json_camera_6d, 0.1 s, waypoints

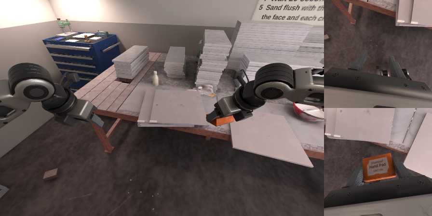R 210 30 453, -13 41 90, 95 -20 22, 73. L -246 48 433, 7 48 87, 98 14 -16, 55. Base. Head -2 42. Camera 1324, 0 -75 -66
{"right": {"position": [0.210, 0.030, 0.453], "rotation": [-0.270, -0.891, 0.365, 0.954, -0.198, 0.224], "gripper": 0.073}, "left": {"position": [-0.246, 0.048, 0.433], "rotation": [0.203, -0.866, 0.457, 0.976, 0.143, -0.161], "gripper": 0.055}, "base": [0.000, 0.000, 0.000], "head": [-0.042, 0.727]}

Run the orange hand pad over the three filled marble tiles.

{"right": {"position": [0.210, 0.030, 0.452], "rotation": [-0.273, -0.893, 0.356, 0.953, -0.201, 0.226], "gripper": 0.072}, "left": {"position": [-0.246, 0.048, 0.432], "rotation": [0.195, -0.867, 0.459, 0.978, 0.137, -0.156], "gripper": 0.055}, "base": [0.023, 0.001, 0.055], "head": [-0.042, 0.727]}
